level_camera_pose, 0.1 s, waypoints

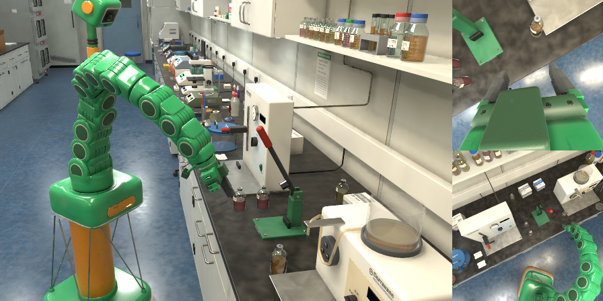R 16 594 1153, 50 87 -7, -14 0 -99, 86. Camera 810, 1 35 94, 100 -2 0
R504648538550587493486500401086

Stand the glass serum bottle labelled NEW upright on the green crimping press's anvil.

R507654534549587491484499401086
